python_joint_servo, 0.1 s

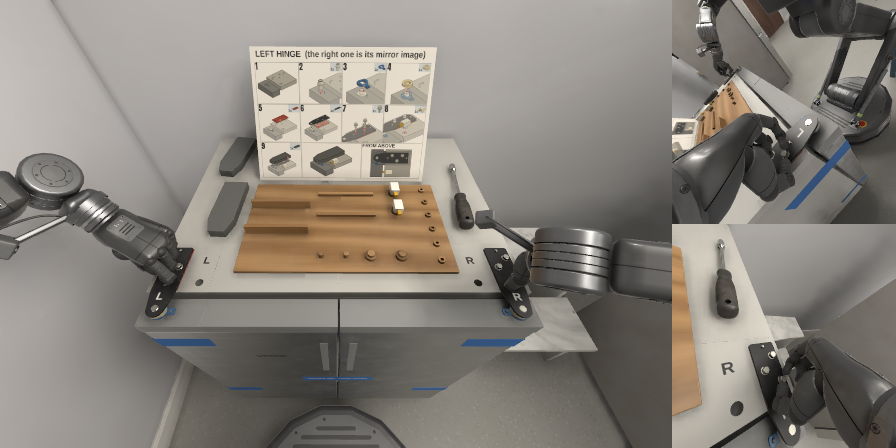R joints 114 70 -125 136 46 -91 118, 390 -342 7, 2 -3 -100, 68 -73 3, 6, tips 17 32 105, 18 59 109, 6 45 63, -10 43 56, -22 41 51. L joints 107 71 -115 95 133 -76 -95, 393 332 6, -2 -3 -100, 29 96 -4, 6, tips 16 -32 106, 23 -60 108, 6 -45 63, -10 -43 56, -22 -41 51. Torso joints 223. Base. Head 0 43. Camera 128 1 467, 65 0 -76, 0 -100 0
right.servo_j([1.997, 1.228, -2.176, 2.379, 0.801, -1.583, 2.052])
right.gripper.move(0.006)
right.move_thumb(0.017, 0.032, 0.105)
right.move_index(0.018, 0.059, 0.109)
right.move_middle(0.006, 0.045, 0.063)
right.move_ring(-0.010, 0.043, 0.056)
right.move_little(-0.022, 0.041, 0.051)
left.servo_j([1.869, 1.244, -2.003, 1.658, 2.317, -1.320, -1.655])
left.gripper.move(0.006)
left.move_thumb(0.016, -0.032, 0.106)
left.move_index(0.023, -0.060, 0.108)
left.move_middle(0.006, -0.045, 0.063)
left.move_ring(-0.010, -0.043, 0.056)
left.move_little(-0.022, -0.041, 0.051)
torso.move(0.223)
base.move(0.000, 0.000, 0.000)
head.move(0.001, 0.751)

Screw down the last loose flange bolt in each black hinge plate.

right.servo_j([2.046, 1.479, -2.197, 2.407, 0.704, -1.224, 1.456])
right.gripper.move(0.008)
right.move_index(0.017, 0.063, 0.108)
right.move_middle(0.006, 0.044, 0.068)
right.move_ring(-0.010, 0.041, 0.060)
right.move_little(-0.021, 0.040, 0.055)
left.servo_j([1.923, 1.426, -2.032, 1.837, 2.210, -1.021, -1.228])
left.gripper.move(0.007)
left.move_thumb(0.016, -0.031, 0.106)
left.move_index(0.021, -0.063, 0.108)
left.move_middle(0.006, -0.044, 0.068)
left.move_ring(-0.010, -0.042, 0.058)
left.move_little(-0.021, -0.039, 0.054)
torso.move(0.222)
